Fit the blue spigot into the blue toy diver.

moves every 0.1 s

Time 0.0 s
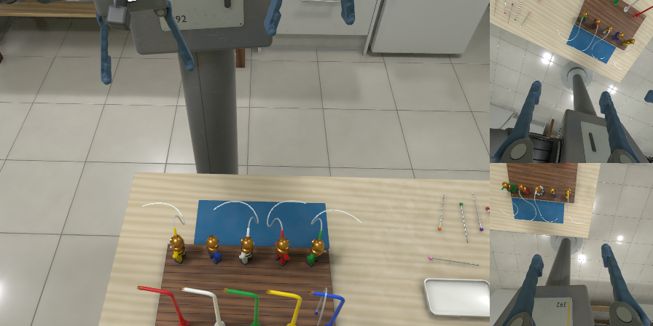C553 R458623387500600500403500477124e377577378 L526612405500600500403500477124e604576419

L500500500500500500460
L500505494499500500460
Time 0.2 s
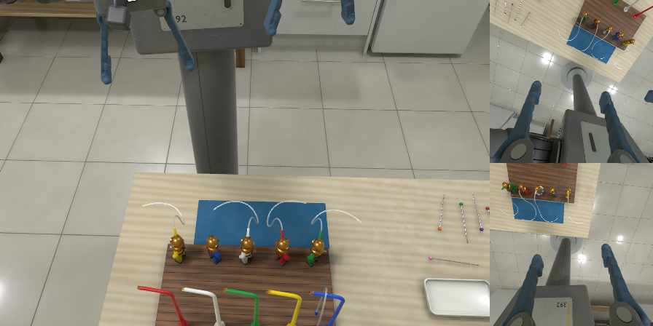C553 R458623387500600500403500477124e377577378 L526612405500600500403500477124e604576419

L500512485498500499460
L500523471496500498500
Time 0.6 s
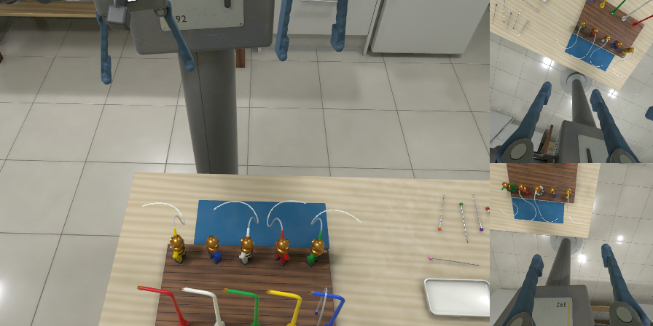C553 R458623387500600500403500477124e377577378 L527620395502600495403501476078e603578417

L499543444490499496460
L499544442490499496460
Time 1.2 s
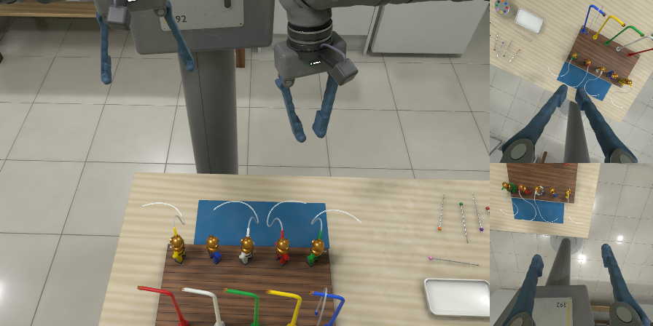C553 R458623387500600500403500477124e377577378 L527642365510597480403505475018e599587407

L499543442489499496500
L500543442490499497500e487526480
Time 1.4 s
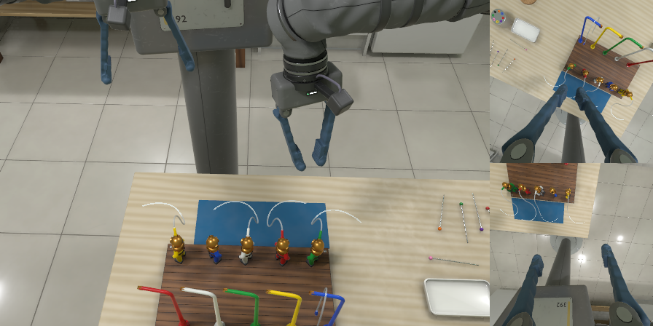C553 R458623387500600500403500477124e377577378 L527650356513596475404506474018e597590403

L500544442490500497500
L500544442489500496500
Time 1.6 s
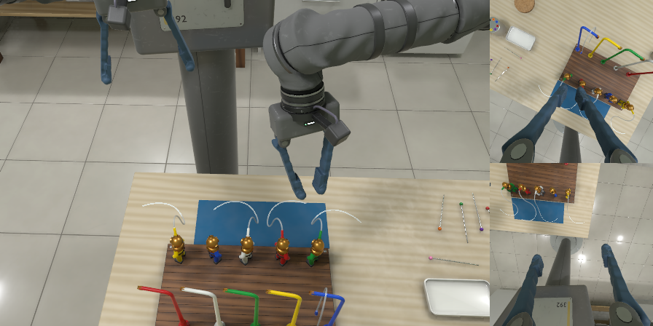C553 R458623387500600500403500477124e377577378 L527657346515594470404506473018e594594400

L499544442489500496500
L500544445490499497500
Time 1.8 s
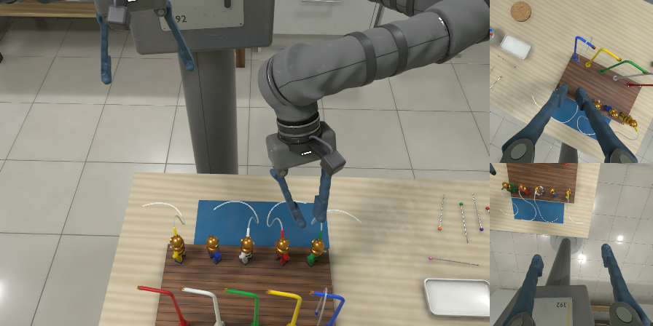C553 R458623387500600500403500477124e377577378 L527665336517592465404508472018e591598396

L501545449491499497500
L504547455493500498500
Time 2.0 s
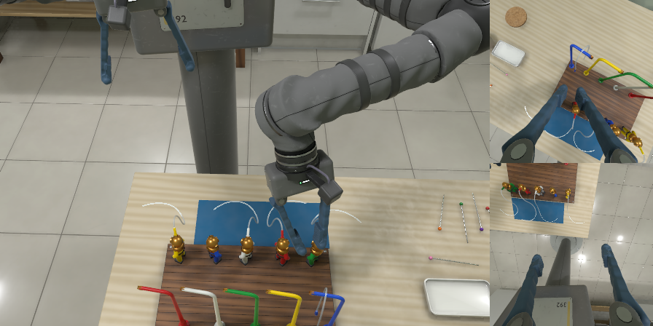C553 R458623387500600500403500477124e377577378 L527672328519590462405508471018e588603393

L506548461495500498500
L508547469e493534494
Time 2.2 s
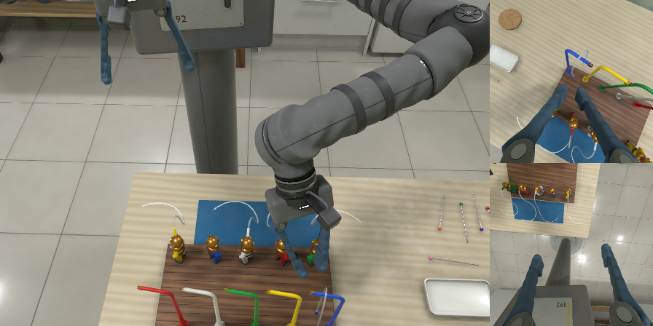C553 R458623387500600500403500477124e377577378 L528681321520589460405509471018e586608391

L509543475
L507535482
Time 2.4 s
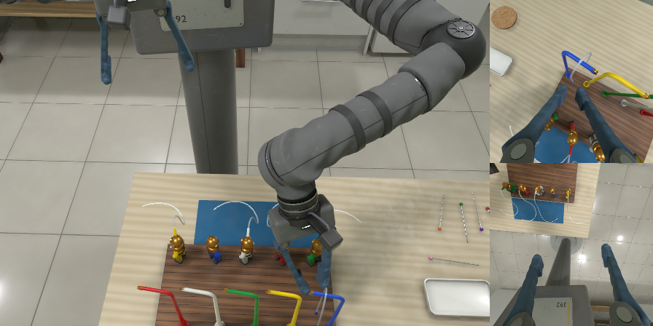C553 R458623387500600500403500477124e377577378 L530688317521589459405509471018e584613390

L506527486
L504518491
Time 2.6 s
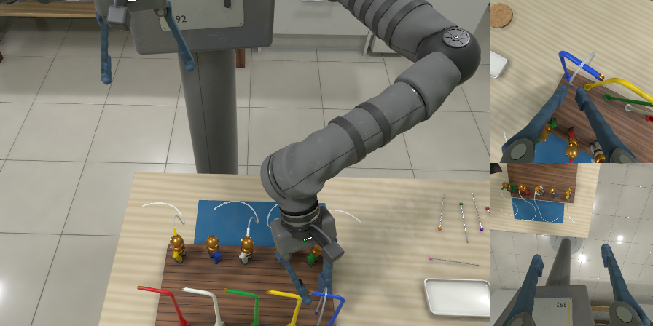C553 R458623387500600500403500477124e377577378 L531692315520589459405509471018e584617390

hold
hold
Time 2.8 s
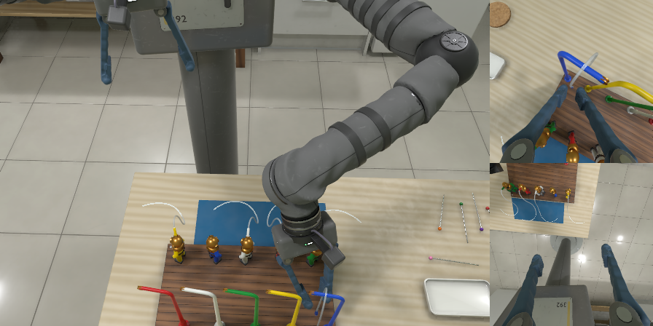C553 R458623387500600500403500477124e377577378 L531694314520589459405508471018e583618390

hold
hold
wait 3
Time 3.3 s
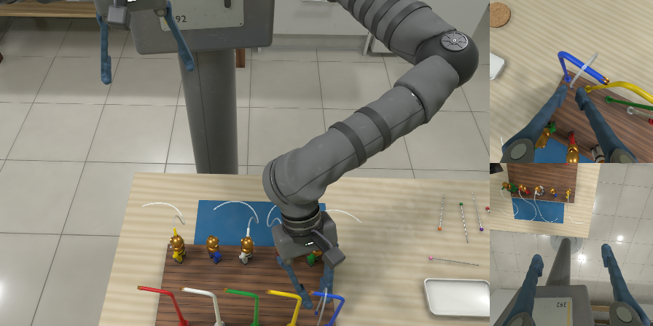C553 R458623387500600500403500477124e377577378 L531694314520589459405508471018e584618390

L500506498
L500513495
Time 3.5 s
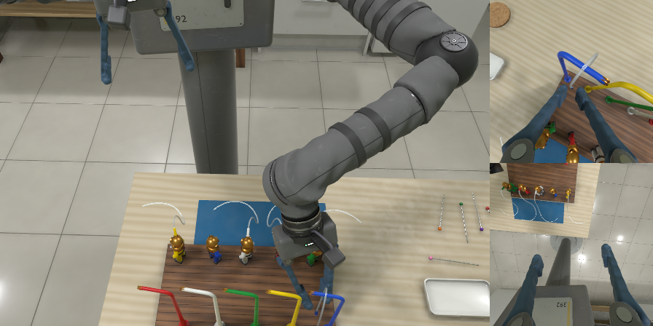C553 R458623387500600500403500477124e377577378 L531695314520589458405508471018e584619390

L501518493
L503519492
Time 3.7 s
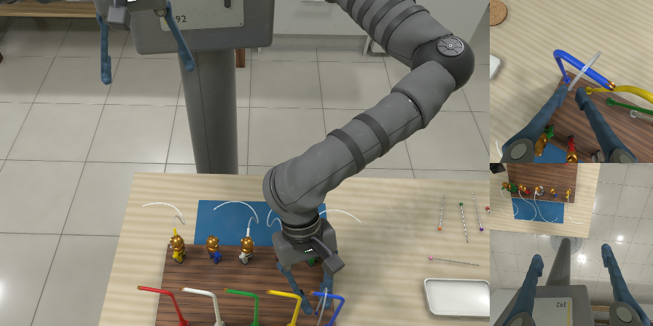C553 R458623387500600500403500477124e377577378 L532698313520589459405508471018e583620390

L503516493
L503512494
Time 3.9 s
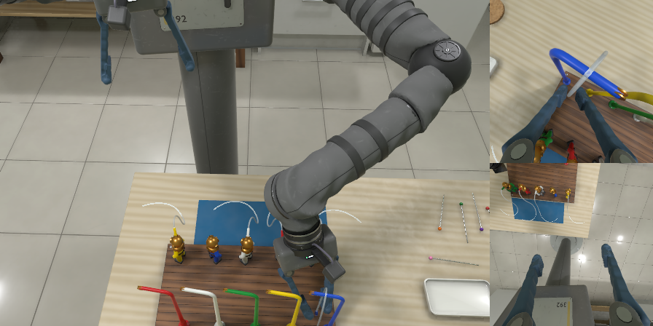C553 R458623387500600500403500477124e377577378 L532701311520589459405508471018e582622389

L501508497
hold
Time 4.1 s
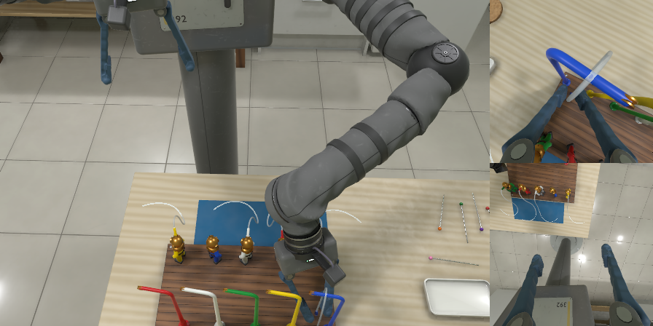C553 R458623387500600500403500477124e377577378 L532702311520589459405508471018e582623389

L500501500
L500500500500500499482
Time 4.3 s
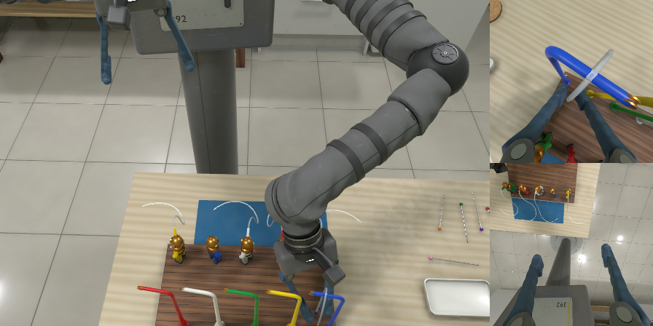C553 R458623387500600500403500477124e377577378 L532702311520589459405508471018e582623389

hold
hold
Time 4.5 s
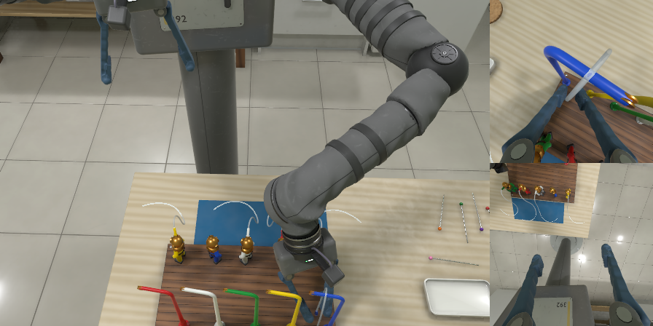C553 R458623387500600500403500477124e377577378 L532702311521589459405509471018e581623389

hold
hold
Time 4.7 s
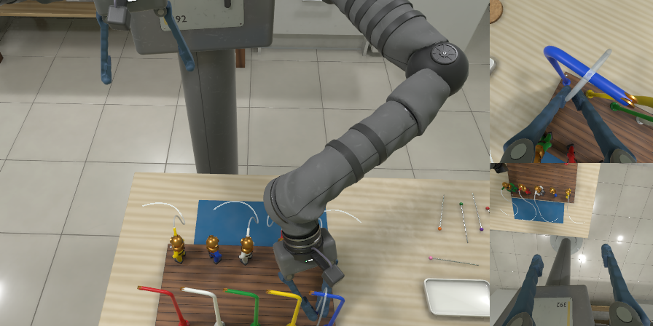C553 R458623387500600500403500477124e377577378 L532702311521589459405509471004e581623389

hold
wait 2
L498492503e502492500
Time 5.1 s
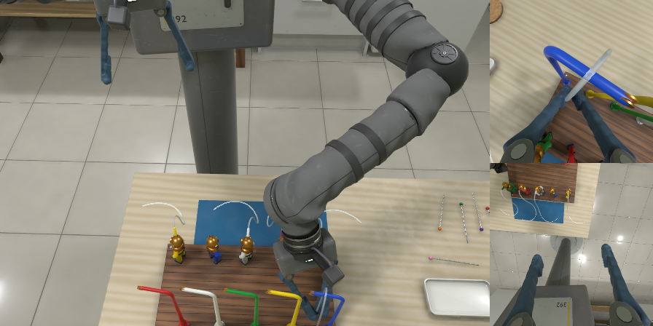C553 R458623387500600500403500477124e377577378 L532702311521589459405509471003e581623389

L497484508e504482500
L494473514499499501500e506475501
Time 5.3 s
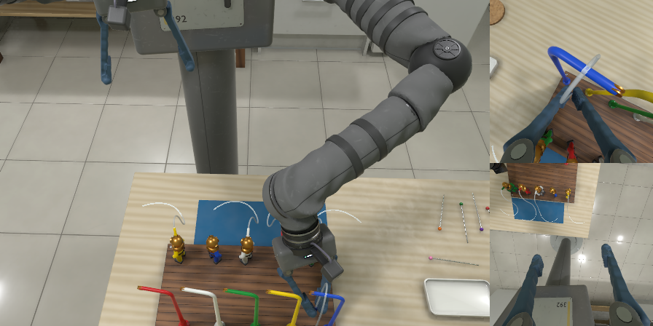C553 R458623387500600500403500477124e377577378 L532699312521588458405509471003e582621389

L493466519499496502500
L492464523497491503500
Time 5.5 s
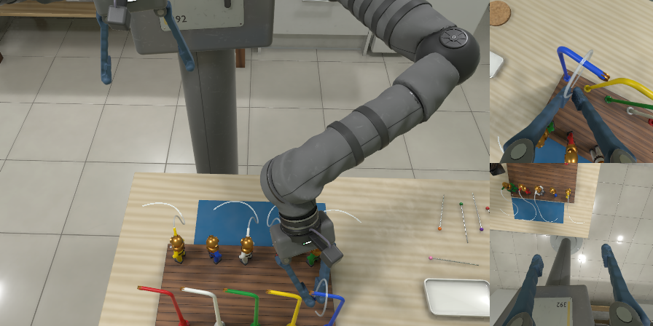C553 R458623387500600500403500477124e377577378 L530693316521588458405507469003e583616390

L493466526496486505500
L493471527495482506500e505478503
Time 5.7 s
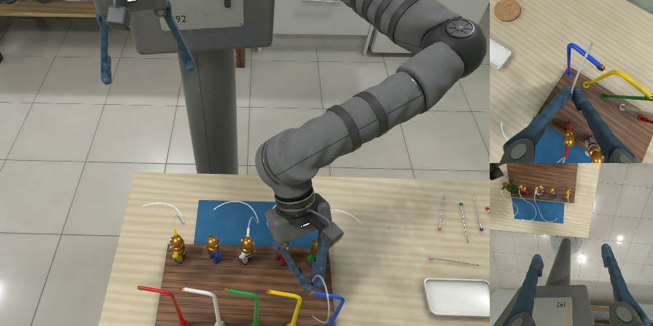C553 R458623387500600500403500477124e377577378 L529687320522587457408503461003e584613390

L492474526494480507500e501477501
L488480525493479508500e495475498
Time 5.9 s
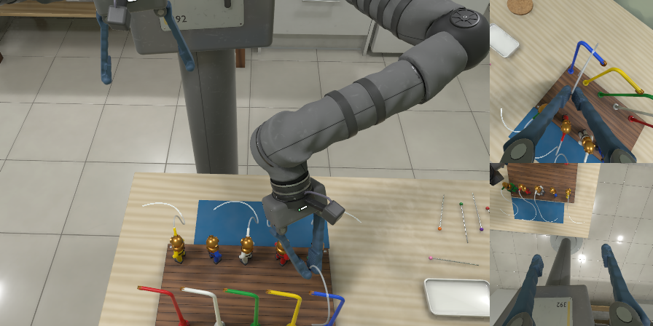C553 R458623387500600500403500477124e377577378 L528683325523587456413498450003e585609391

L485485522493478508500e490479495
L482491519493478508500e483481492
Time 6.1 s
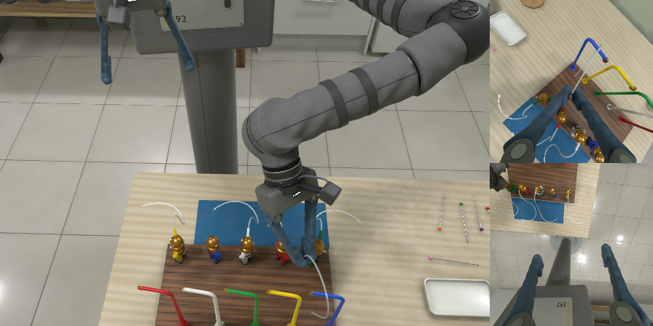C553 R458623387500600500403500477124e377577378 L525680328525586455421491440003e584605390

L479495517493478508500e478481489
L477498516493478508500e474482488
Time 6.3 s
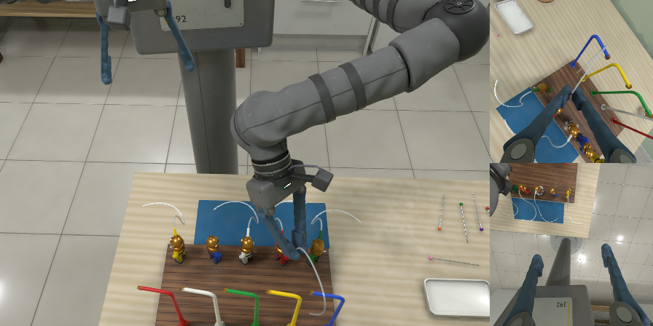C553 R458623387500600500403500477124e377577378 L521680331527585454430485430003e581602388

L476499515493479508500e472484488
L476499514493479508500e471487488
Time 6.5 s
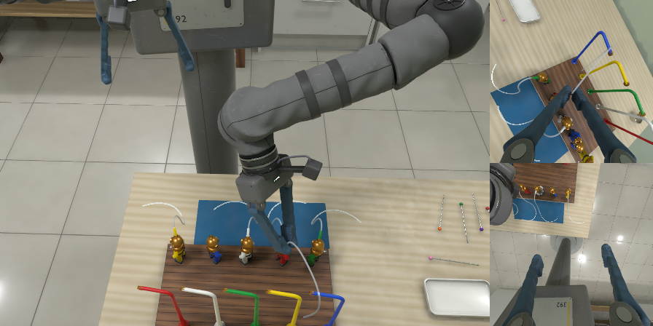C553 R458623387500600500403500477124e377577378 L517679333529584454440478423003e576599386

L476500515493479508500e470488489
L476499515493478508500e469489489
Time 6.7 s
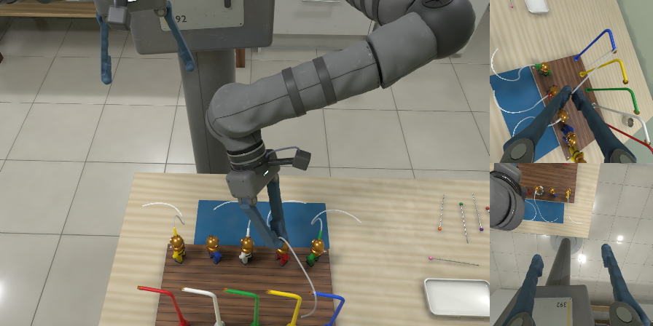C553 R458623387500600500403500477124e377577378 L513679336530584454451472417003e571597384

L476500515493478508500e470493490
L476500514493478508500e469492491
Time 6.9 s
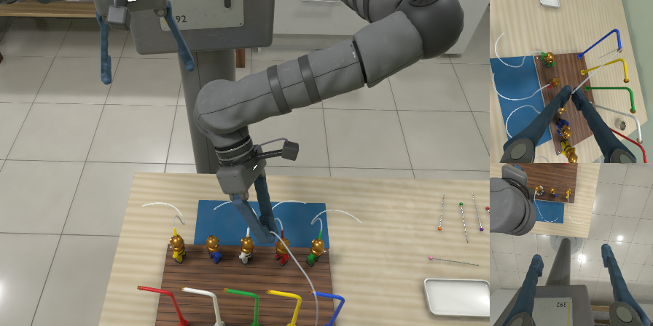C553 R458623387500600500403500477124e377577378 L509679338533583455464467413003e566595382

L476500514492478508500e469494492
L476499515492479508500e469495492
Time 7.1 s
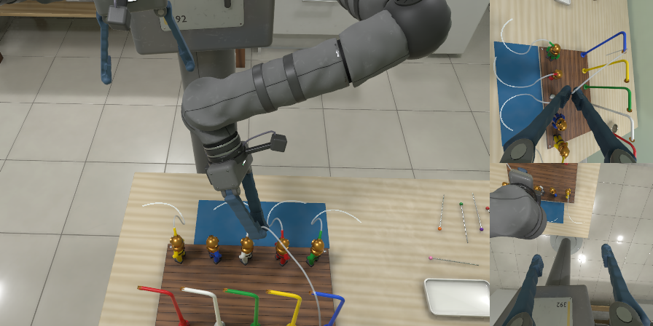C553 R458623387500600500403500477124e377577378 L505679341535582455477461411003e560594381

L476499516492479508500e468494494
L476499515493479508500e469496494
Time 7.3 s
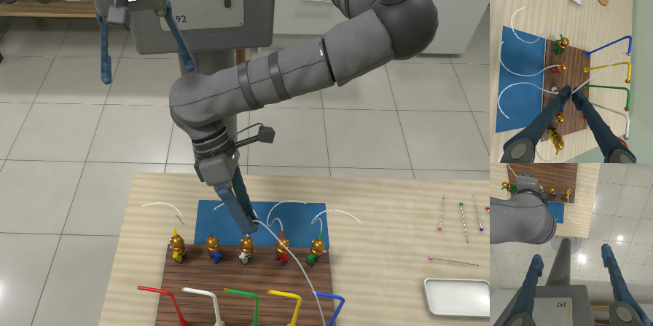C553 R458623387500600500403500477124e377577378 L501679343536582456490456411003e555593379

L476500515493478508500
L476500515493478508500
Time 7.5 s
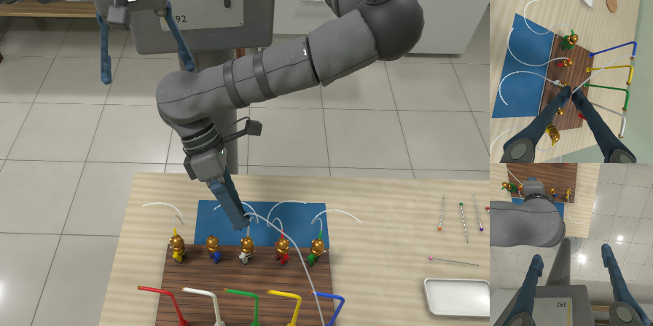C553 R458623387500600500403500477124e377577378 L497679346538582457504452412003e550593378

L476500515493478508500e470500496
L476500515492479508500e470499497
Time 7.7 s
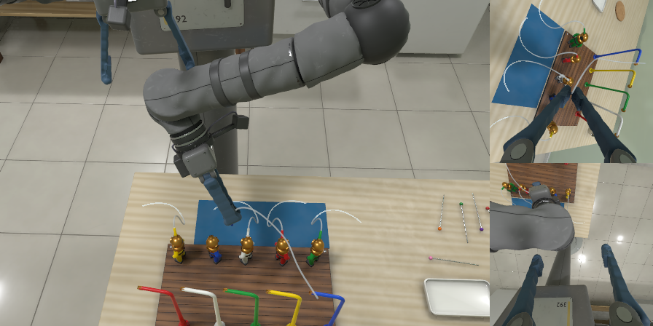C553 R458623387500600500403500477124e377577378 L492679348540582459518449416003e545594378

L476499515492479508500
L477500515493479508500
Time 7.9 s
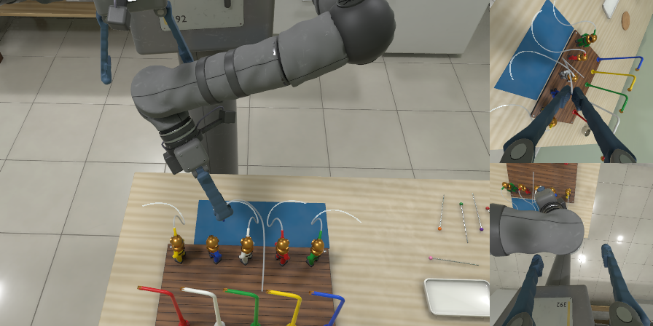C553 R458623387500600500403500477124e377577378 L488679351541582459530446422003e540593377

L477501514493478508500
L480503510493478508500e477505499
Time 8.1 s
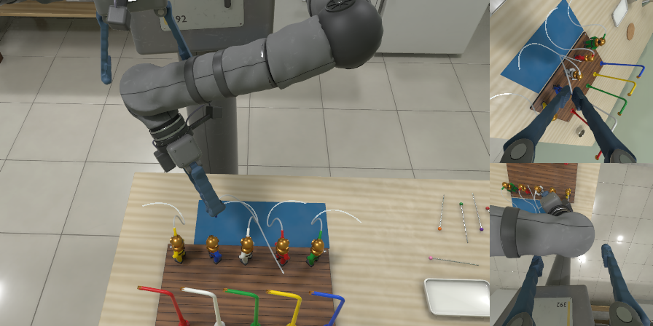C553 R458623387500600500403500477124e377577378 L484679353542582462543444429003e536595377

L486506504493481507500e481503500
L493509498494484506500
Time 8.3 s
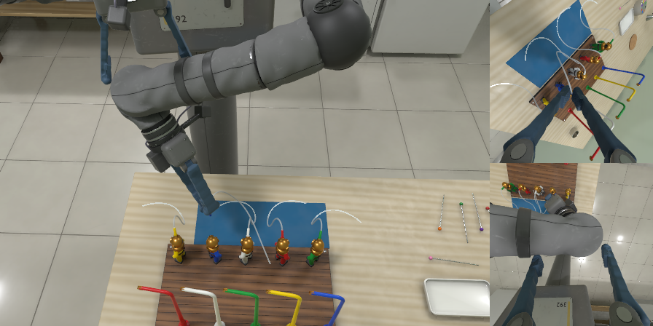C553 R458623387500600500403500477124e377577378 L482680354544582463553443437003e532596377

L498512493495486506500
L500512493496488505500
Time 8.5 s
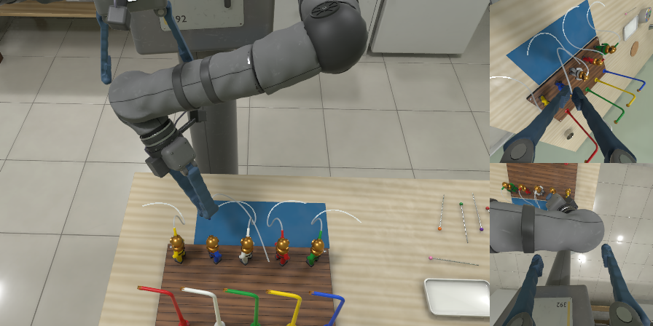C553 R458623387500600500403500477124e377577378 L482682352544583465560444443003e531597376

L501510493496490504500
hold
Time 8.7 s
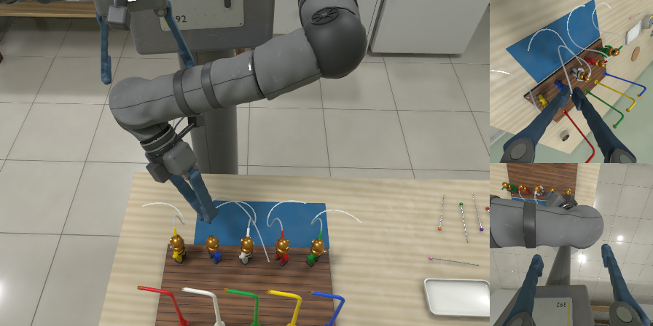C553 R458623387500600500403500477124e377577378 L482684351544583465564444448003e531599376

hold
hold
hold
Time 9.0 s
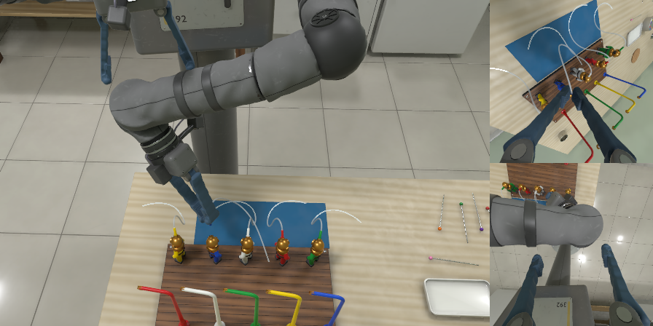C553 R458623387500600500403500477124e377577378 L482684351544583465565444449003e531600376

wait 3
L500505496
L500509492499499500500e496503500
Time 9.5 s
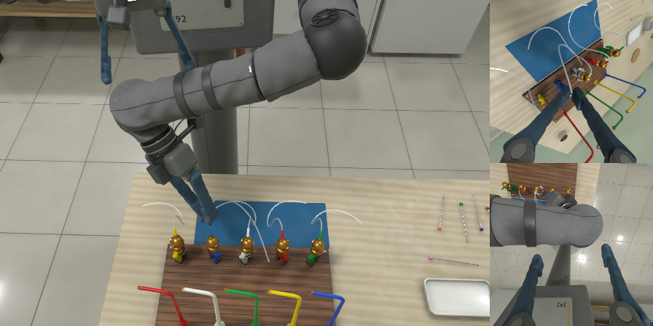C553 R458623387500600500403500477124e377577378 L482684351544583465565444449003e531600376

L500511491e494502500
L500509492e495499500
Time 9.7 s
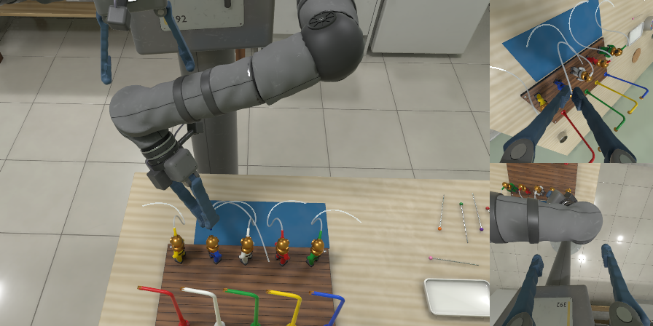C553 R458623387500600500403500477124e377577378 L482686349545582465565443449003e530601376

L500506494
L500504496
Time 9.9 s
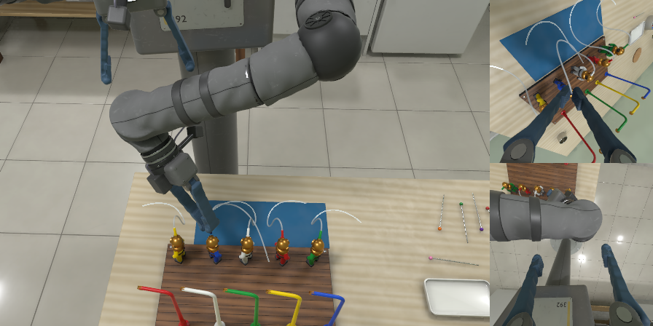C553 R458623387500600500403500477124e377577378 L482688348545582465565443450003e529601376

L500503497
L501503497
